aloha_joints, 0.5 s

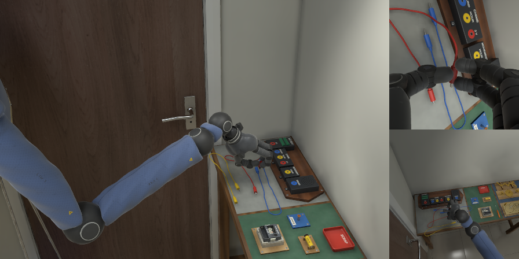R joints 21 5 -16 90 -5 -72 52, 947 -116 83, 60 3 -80, 70 -52 50, 1, tips 0 -13 160, 15 11 162, -15 11 161. Torso joints 927. Base. Camera 309 -1303 1092, 27 80 -54, 94 -34 -4
[0.365, 0.079, -0.280, 1.562, -0.087, -1.265, 0.914, 0.01, 0.000, -0.013, 0.160, 0.015, 0.011, 0.162, -0.015, 0.011, 0.161, 0.927, 0.000, 0.000, 0.000]

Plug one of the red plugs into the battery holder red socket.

[0.436, -0.049, 0.023, 1.470, -0.438, -1.668, 0.593, 0.00, 0.000, 0.007, 0.145, 0.015, -0.008, 0.149, -0.015, -0.008, 0.149, 0.927, 0.000, 0.000, 0.000]
